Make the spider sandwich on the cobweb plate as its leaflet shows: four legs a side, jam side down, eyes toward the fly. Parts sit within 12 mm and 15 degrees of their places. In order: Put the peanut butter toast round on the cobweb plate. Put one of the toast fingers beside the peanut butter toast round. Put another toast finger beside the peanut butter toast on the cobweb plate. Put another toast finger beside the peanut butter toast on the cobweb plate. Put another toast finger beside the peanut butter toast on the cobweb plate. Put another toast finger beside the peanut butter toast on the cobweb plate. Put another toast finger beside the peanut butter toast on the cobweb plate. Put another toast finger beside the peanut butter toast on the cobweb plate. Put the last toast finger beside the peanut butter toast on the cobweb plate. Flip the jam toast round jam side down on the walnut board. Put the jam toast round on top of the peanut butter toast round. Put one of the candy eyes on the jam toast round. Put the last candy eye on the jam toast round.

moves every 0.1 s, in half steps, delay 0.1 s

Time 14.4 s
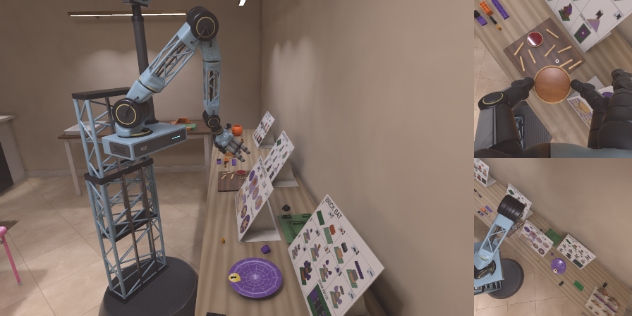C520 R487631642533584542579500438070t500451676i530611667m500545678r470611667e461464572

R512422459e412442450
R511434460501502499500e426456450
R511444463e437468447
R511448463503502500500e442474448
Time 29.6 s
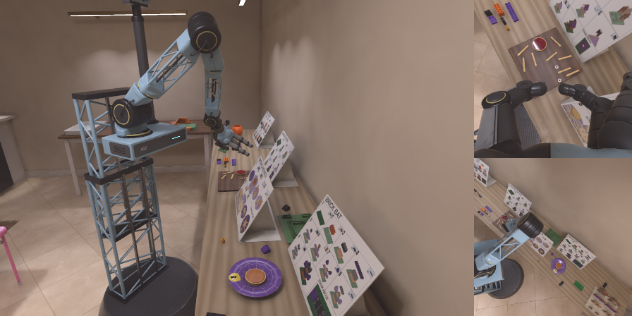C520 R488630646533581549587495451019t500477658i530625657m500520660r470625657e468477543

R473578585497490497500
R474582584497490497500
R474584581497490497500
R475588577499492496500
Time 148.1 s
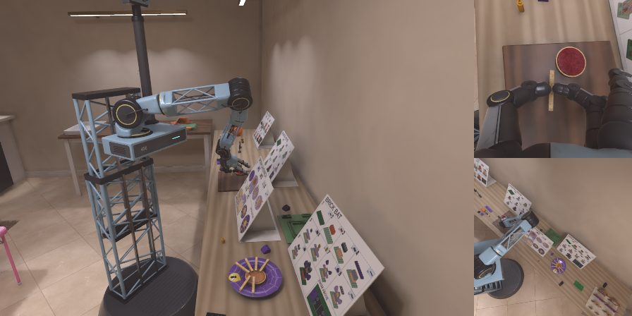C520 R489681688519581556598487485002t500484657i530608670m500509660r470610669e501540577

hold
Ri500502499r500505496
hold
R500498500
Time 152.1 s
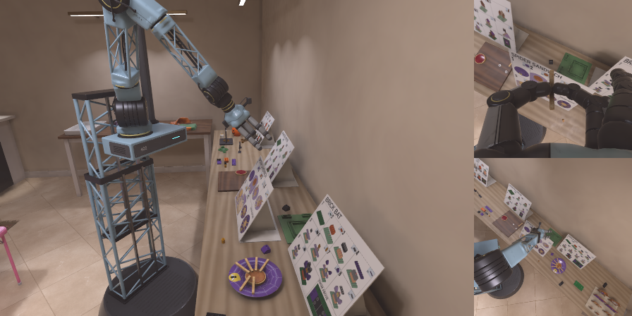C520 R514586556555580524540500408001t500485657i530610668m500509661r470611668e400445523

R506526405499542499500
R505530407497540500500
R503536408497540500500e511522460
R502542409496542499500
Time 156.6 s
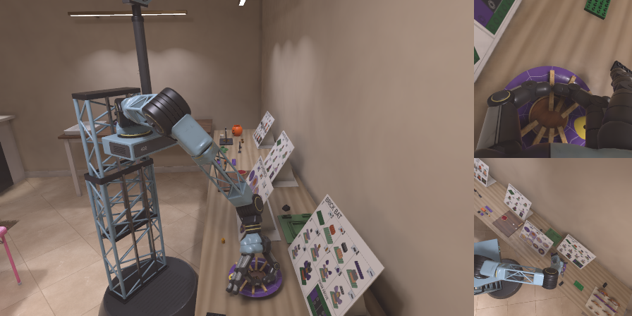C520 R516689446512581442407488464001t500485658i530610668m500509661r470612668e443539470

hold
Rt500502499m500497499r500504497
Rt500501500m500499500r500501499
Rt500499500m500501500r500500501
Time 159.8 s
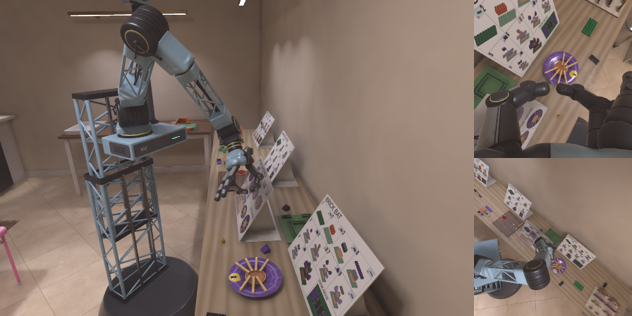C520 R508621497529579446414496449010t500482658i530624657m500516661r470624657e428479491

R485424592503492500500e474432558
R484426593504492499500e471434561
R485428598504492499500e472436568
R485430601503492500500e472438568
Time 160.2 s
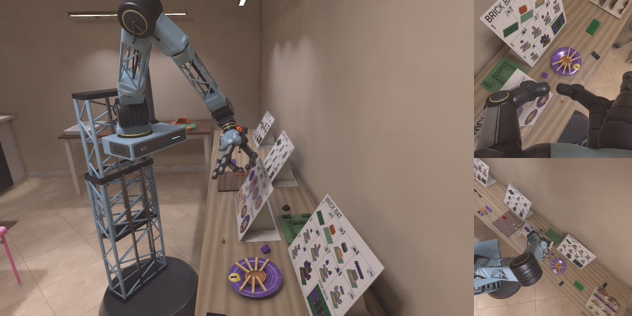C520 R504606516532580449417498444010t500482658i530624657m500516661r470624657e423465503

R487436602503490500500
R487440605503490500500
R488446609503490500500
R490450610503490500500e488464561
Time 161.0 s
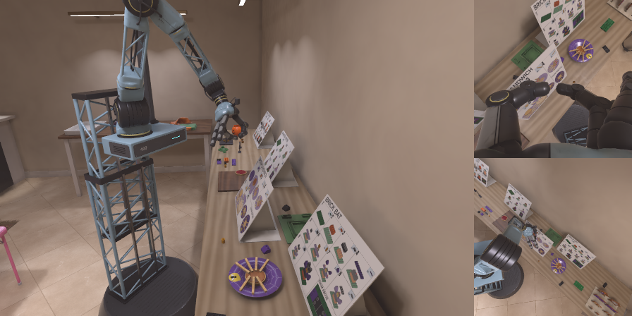C520 R499585562540580456427500432010t500482658i530624657m500516661r470624657e417447531

R505488620501486501500e548506536
R507496619501484501500
R508508612500484503500
R511514603499484501500
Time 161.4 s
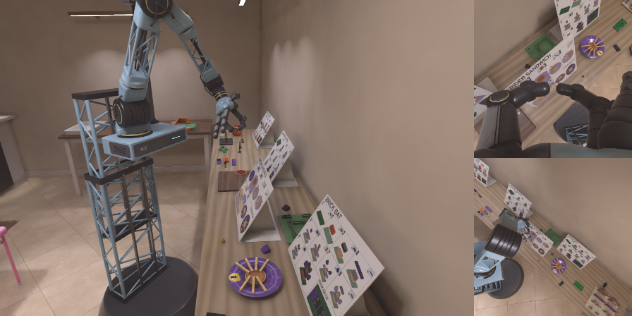C520 R500584585544581460434499425010t500482658i530624657m500516661r470624657e428448539

R512520599499486501500
R514526595499484501500e582538533
R518530593499484501500e585544536
R519538592500482500500e587550543
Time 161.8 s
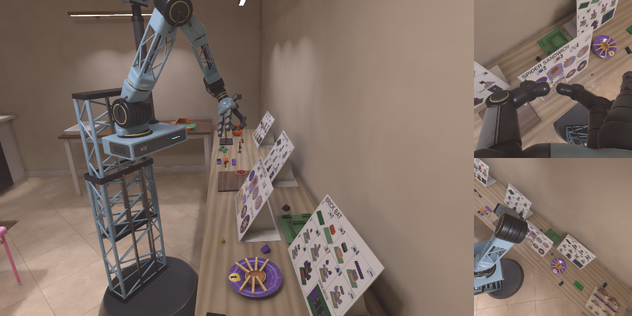C520 R503588604547580464442497418010t500482658i530624657m500516661r470624657e445456547

R521542596500482500500e588552553
R524552599497482500500e592560557
R528558597497480500500
R531564594497480500500
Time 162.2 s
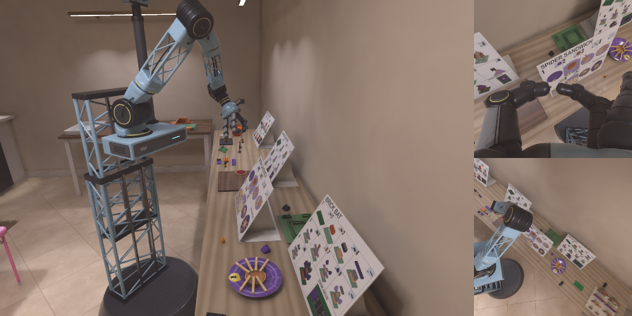C520 R507597622550580467451495413010t500482658i530624657m500516661r470624657e459464556

R531566592497480500500
R531572589497478500500
R533578586499478501500e566580559
R533580580500478500500e561582555
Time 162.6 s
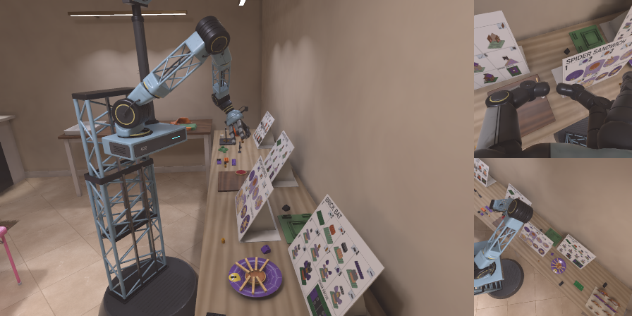C520 R513611640554580472464492407010t500482658i530624657m500516661r470624657e474478570

R535582576500480500500e554582556
R533586572500480500500e549582556
R533592572499480501500e543584553
R533594566499480501500e539584552
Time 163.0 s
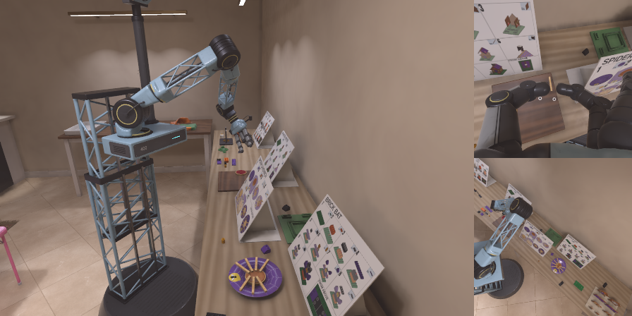C520 R521630658556580479479490403010t500482658i530624657m500516661r470624657e488499585

R532594562500482500500e533584549
R530594555500484500500e529582545
R529594551500484500500e524582541
R524588541500488500500
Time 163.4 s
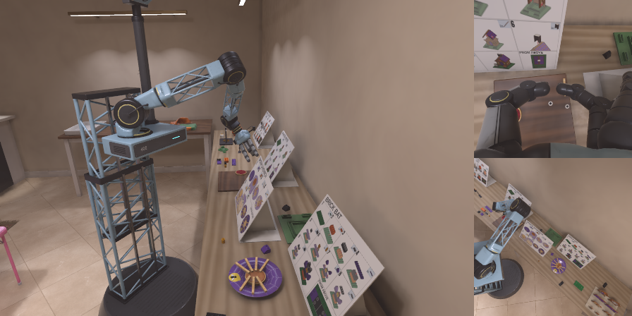C520 R526647669557580483488488401010t500482658i530624657m500516661r470624657e492512593

R520582528500490500500
R513572510501492501500
R510562493
R505550474
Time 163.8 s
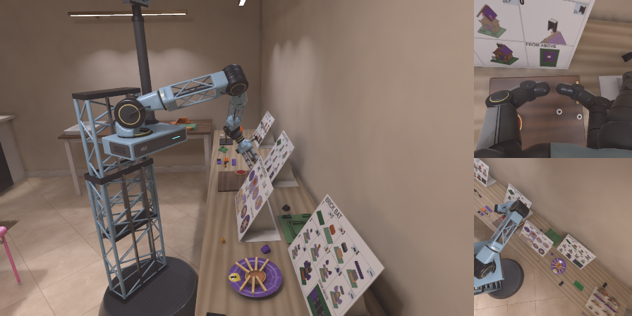C520 R530665673557581487495487401010t500482658i530624657m500516661r470624657e496528600

R504542462501498499500
R504534450
R502530443
R502528441
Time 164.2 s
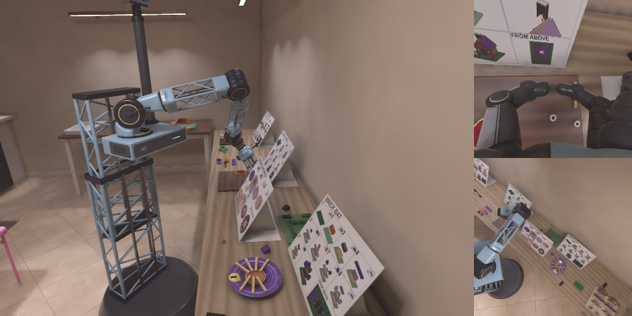C520 R531672666558580487496487401010t500482658i530624657m500516661r470624657e497531597

R501526442
R501524445
R502520449
R501518459
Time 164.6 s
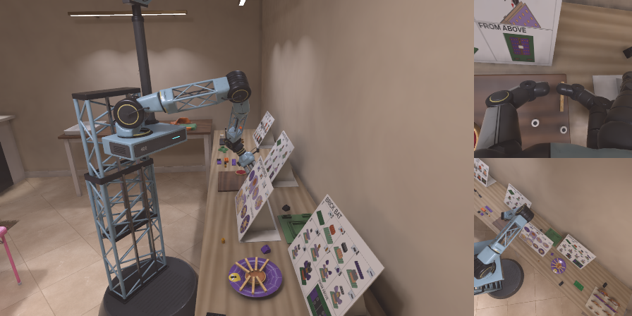C520 R531678654558580488496488401010t500482658i530624657m500516661r470624657e499533588

R500514466
R501510476
R501506484
hold
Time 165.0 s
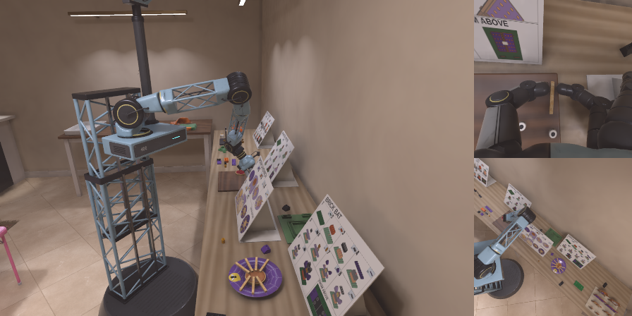C520 R531680649558581488496488401010t500482658i530624657m500516661r470624657e500534585

hold
hold
R501504499t500497500m500503500
R504512496t500495500m500504500e503512494
R507522493e504524496
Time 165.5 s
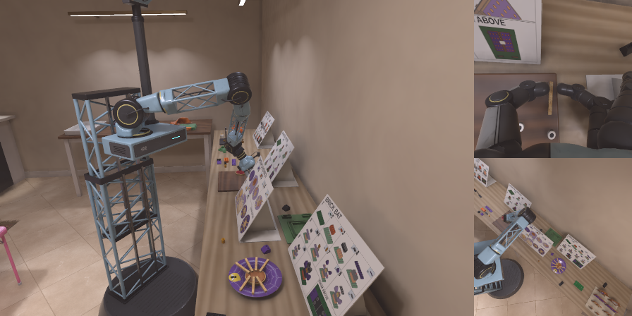C520 R532681648558581488496488401014t500480658i530624657m500518661r470624657e500535585

R510530490e506530491
R510536490e506532494
R508536491e504530499
R503530494
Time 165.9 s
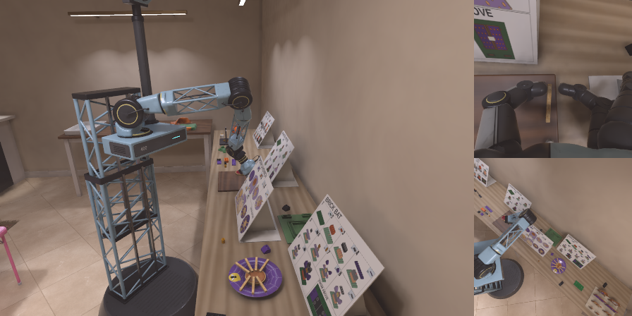C520 R534688646558581487496488401018t500478658i530624657m500520661r470624657e501541584

R503522497
R499514499
R499508499
hold
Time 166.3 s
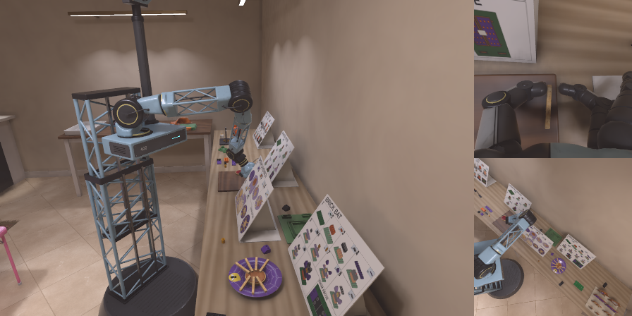C520 R534691646558580488496488401018t500478657i530624657m500520661r470624657e501544584

R499506499
hold
Rt500499502
hold
Rt500503501m500496499
R499502499t500504501m500494499
R497500497t500504501
Rt500503501m500495500
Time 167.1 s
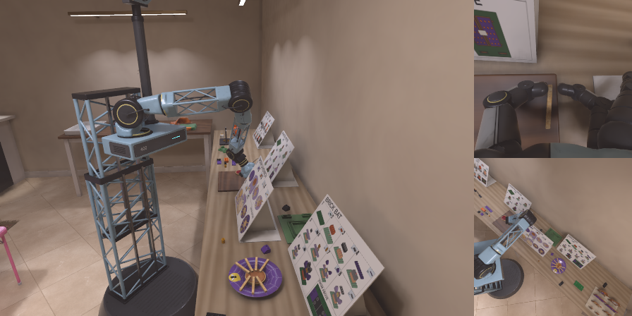C520 R534691646558581488496488401013t500480657i530624657m500517660r470624657e501544584

R499500499t500503500m500495500
Rt500503500m500495500
Rt500504500m500495500
Rt500499500m500499500
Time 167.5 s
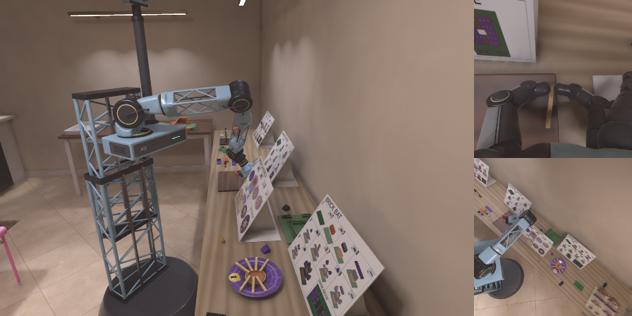C520 R534691646558581488496488401004t500484658i530624657m500511660r470624657e501543584

Rt500501499i500498502m500497498r500498502
Rt500502498i500493506m500496497r500493506
R500500500t500502499m500497498r500493506
R500496500i500492506r500492506
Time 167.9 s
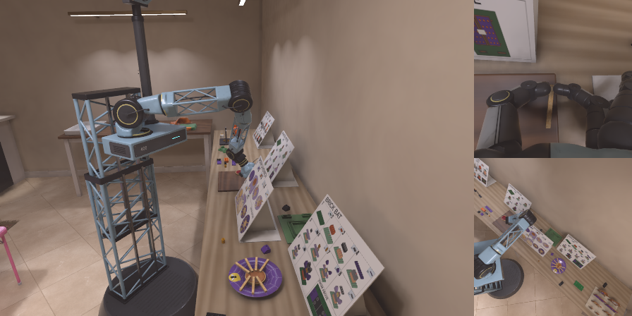C520 R534691646558581488496488401003t500484658i530622659m500510660r470622659e501543584

R500488500i500492506r500493505
R500478500i500493505m500497499r500494504
R499470499r500495503
R500462500
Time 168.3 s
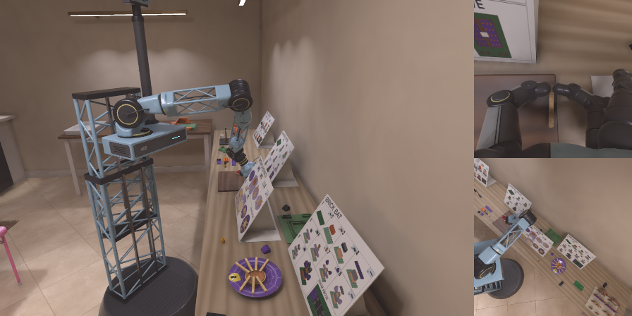C520 R534689646558581488496488401002t500484658i530612667m500509660r470613666e501542584

R501462499
R500470500
R500480500
hold
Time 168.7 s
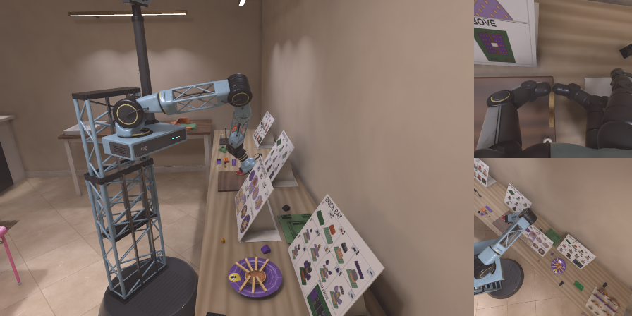C520 R534682646558580488496488401002t500484658i530610668m500509660r470610668e500536582

hold
hold
R499498504
R499496510
R499492518
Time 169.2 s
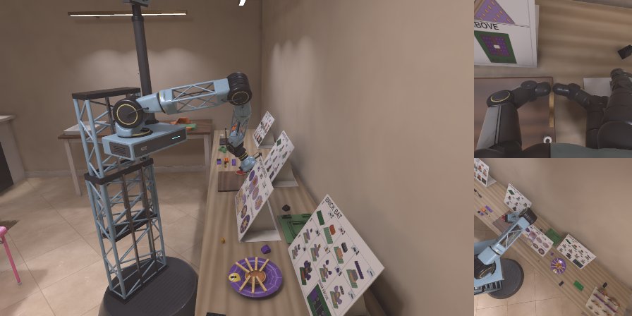C520 R534681646558581488496488401002t500484658i530610668m500509660r470610668e500535583

R500488525
R499482535
R498478542
R498476551
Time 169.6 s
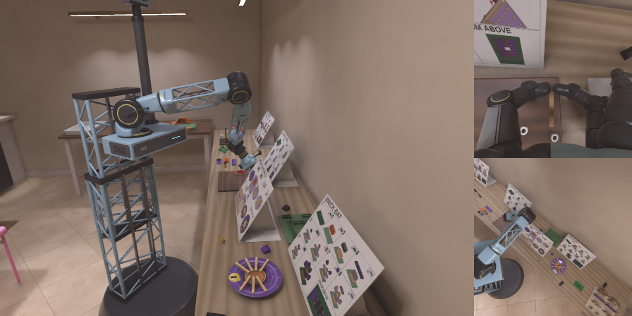C520 R534678652558581488496488401002t500484658i530610668m500509660r470610668e499533587

R496474555
R496472558
R496470558
R498468551
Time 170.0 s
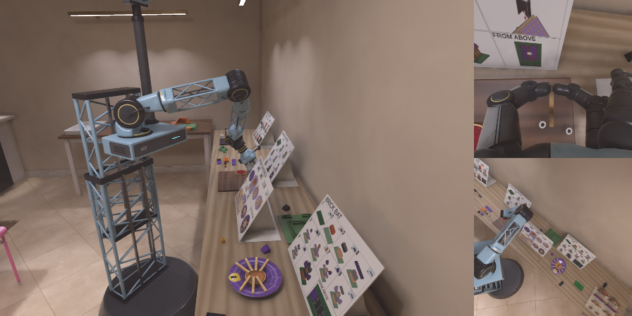C520 R533673663558581488496488401002t500484658i530610668m500509660r470610668e498531595

R499460544
R496450530
R496440516500502500500
R494430500500504500500e490452482
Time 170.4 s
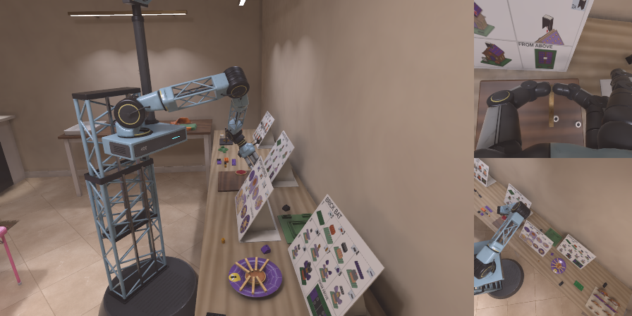C520 R533666671558581487496488401002t500484658i530610668m500509660r470610668e496527598

R494420483503506500500
R491410466503506500500
R490400456501508499500
R485396449501508499500
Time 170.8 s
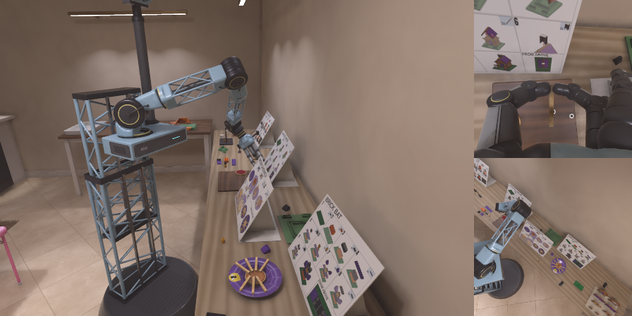C520 R531648667558581487492489401002t500484658i530610668m500509660r470610668e492511590

R487396445501510499500
R487396439501510499500e461412437
R485398435501512501500
R485400432501512501500
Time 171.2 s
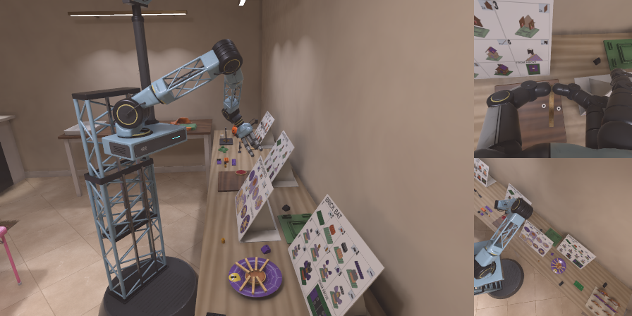C520 R528627656558580484486491401002t500484658i530610668m500509660r470610668e485493578

R485404427503514500500
R485410421503514500500
R485414415503514500500
R485420412503514500500e429428430
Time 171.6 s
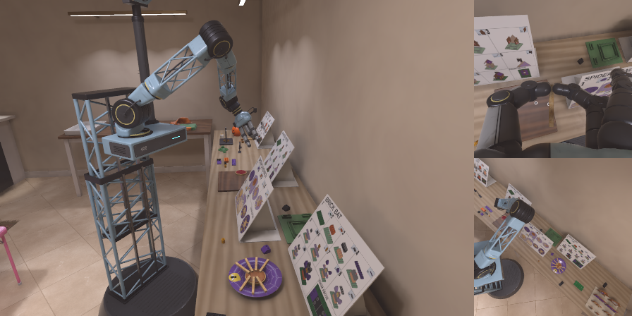C520 R525610643557580482478493403002t500484658i530610668m500509660r470610668e476480568

R484424408503516500500e424432431
R485430401501516501500e417434433
R488432398501516501500e410434437
R488440398503514500500
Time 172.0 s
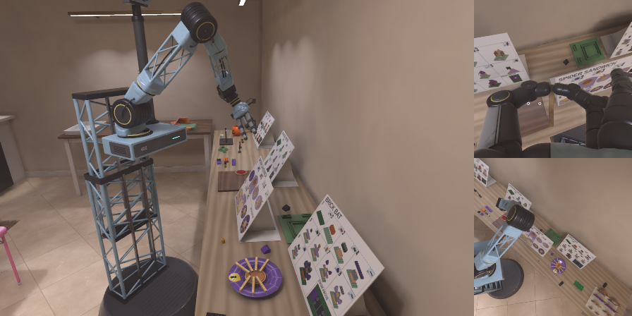C520 R522595625555581478469496405002t500484658i530610668m500509660r470610668e460466554

R491444398503514500500
R491454395503514500500
R492458397501514501500
R493466395501514501500e416466460
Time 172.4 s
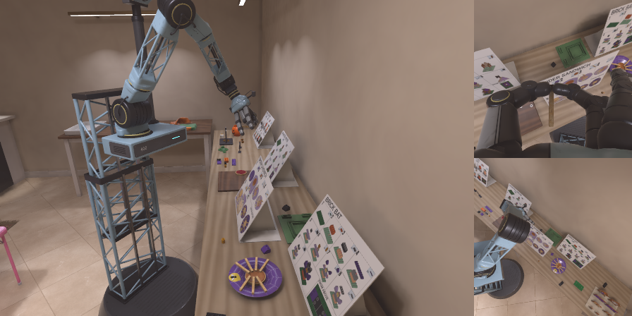C520 R520584605553581475460498408002t500484658i530610668m500509660r470610668e441454543

R496470393503512500500e420472461
R496480387503512500500e426476464
R496484381500512500500e432480470
R499494381500512500500
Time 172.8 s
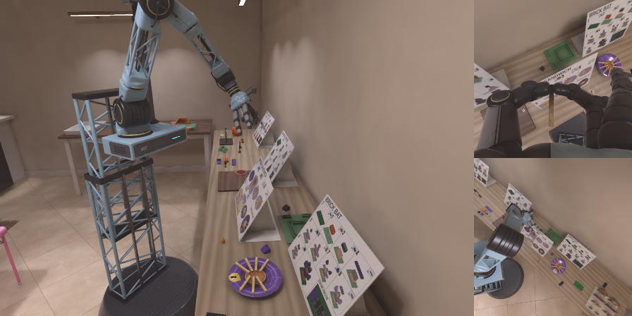C520 R519577580550582472451500413002t500484658i530610668m500509660r470610668e421447534

R502502381500512500500
R503512383500510500500
R503518383499510499500
R503526383499510499500e484516456
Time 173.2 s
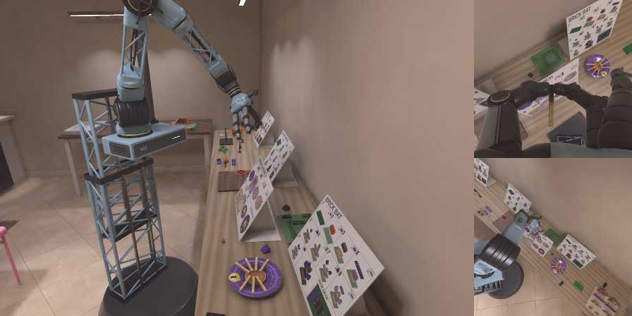C520 R519578559548582469446500416002t500484658i530610668m500509660r470610668e415446529

R506532385499508499500e492522448
R507540387497508500500e502530443
R507546390496508499500e508534443
R509552394496508499500
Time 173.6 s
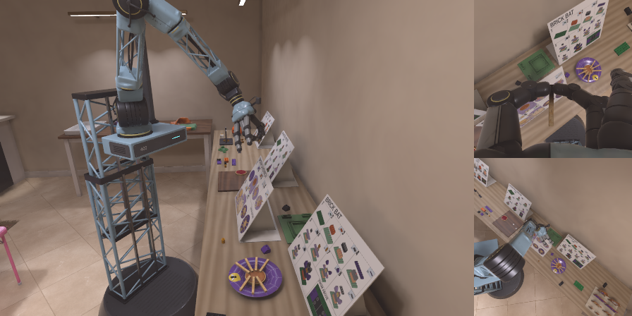C520 R521584536546582466441499419002t500484658i530610668m500509660r470610668e413450519

R508556395497508500500
R508562398497506500500
R508568401496506499500
R508572404494506500500e523564430
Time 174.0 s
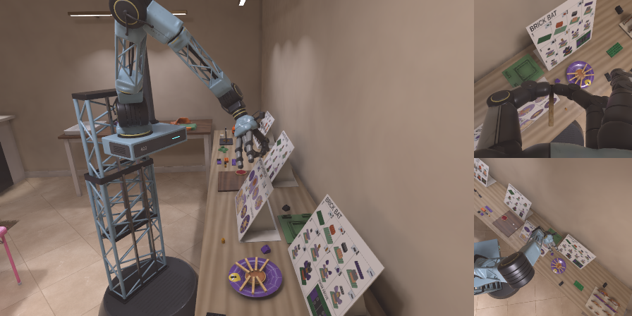C520 R522595515544581462437498422002t500484658i530610668m500509660r470610668e415459507

R509574405496508501500e523568430
R509576408496508501500
R508578409497508500500
R508582415494506500500
